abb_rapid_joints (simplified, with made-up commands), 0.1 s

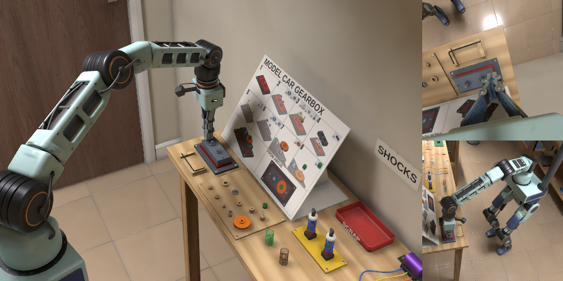R joints -24 65 -24 50 23 68 21, 679 173 52, 0 0 -100, 28 96 0, 0. Torso joints 361. Base. Camera -190 -873 1104, 50 60 -62, 76 -65 -1
MoveAbsJ [-24.5,65.3,-23.5,50.2,23.1,68.0,21.4], v10, fine, tool0;
g_MoveTo 0.0;
Set_torso [361.1];
Set_base [0.0,0.0,0.0];

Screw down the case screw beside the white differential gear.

MoveAbsJ [-26.2,66.8,-28.2,49.7,27.5,69.0,49.8], v200, fine, tool0;
Set_base [-0.2,-0.1,0.0];
